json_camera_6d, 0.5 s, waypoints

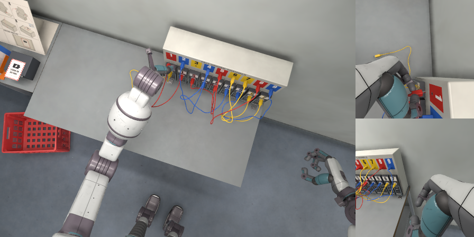R 505 183 1003, -56 -5 82, 38 -90 21, 13, tips 24 35 133, 26 82 135, 9 55 93. L -40 -215 1087, 66 -32 68, 71 -3 -71, 1, tips 26 -41 133, 27 -69 136, 9 -56 78. Base. Camera 1286, -1 -15 -99
{"right": {"position": [0.505, 0.183, 1.003], "rotation": [-0.733, -0.429, -0.527, 0.379, -0.902, 0.208], "gripper": 0.013, "thumb": [0.024, 0.035, 0.133], "index": [0.026, 0.082, 0.135], "middle": [0.009, 0.055, 0.093]}, "left": {"position": [-0.040, -0.215, 1.087], "rotation": [-0.248, -0.947, -0.206, 0.706, -0.031, -0.707], "gripper": 0.001, "thumb": [0.026, -0.041, 0.133], "index": [0.027, -0.069, 0.136], "middle": [0.009, -0.056, 0.078]}, "base": [0.000, 0.000, 0.000]}

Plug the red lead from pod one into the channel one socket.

{"right": {"position": [0.505, 0.183, 1.003], "rotation": [-0.733, -0.429, -0.527, 0.379, -0.902, 0.208], "gripper": 0.013, "thumb": [0.024, 0.035, 0.133], "index": [0.025, 0.083, 0.135], "middle": [0.008, 0.054, 0.093]}, "left": {"position": [-0.040, -0.215, 1.087], "rotation": [-0.248, -0.947, -0.207, 0.706, -0.031, -0.707], "gripper": 0.000, "thumb": [0.028, -0.049, 0.130], "index": [0.028, -0.061, 0.132], "middle": [0.009, -0.056, 0.078]}, "base": [0.000, 0.000, 0.000]}
